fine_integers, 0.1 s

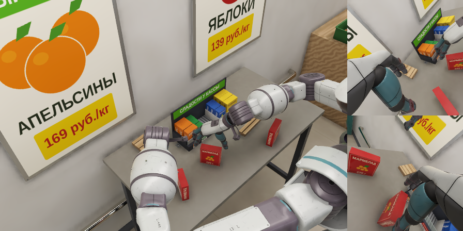R 576 78 144, 6 -7 -100, 83 55 1, 116, tips 21 -11 152, 34 126 155, 9 126 155. L 620 328 261, 0 -1 -100, -88 48 0, 82, tips 22 -6 153, 34 -109 155, 9 -110 154. Base. Camera -105 829 1338, 55 -44 -70, -66 -75 -5
57578,7804,14359,14480,26892,-458,11632,2088,-1083,15248,3408,12570,15485,921,12608,15462,62037,32779,26074,15955,-27008,90,8245,2177,-634,15290,3364,-10886,15489,916,-10954,15424,0,0,0

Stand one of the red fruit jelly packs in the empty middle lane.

57539,7702,14170,14480,26835,-611,11615,2095,-1090,15320,3404,12565,15487,920,12632,15459,62082,32746,26060,15953,-27010,82,8270,2186,-674,15327,3362,-10906,15488,911,-10976,15466,9,-2,1
